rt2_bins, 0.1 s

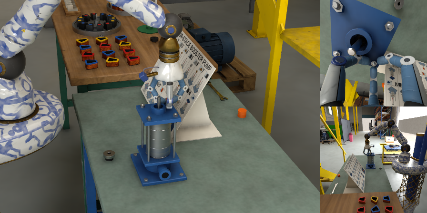R 467 -262 204, 0 0 -100, 45 89 0, 19, tips 0 -18 133, 15 9 133, -15 9 133. Base. Camera -295 -1477 958, 46 76 -47, 86 -51 2

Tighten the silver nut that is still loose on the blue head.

0 128 126 134 128 128 128 221 128 128 128 128 128 128 128 128 128 128 128 128
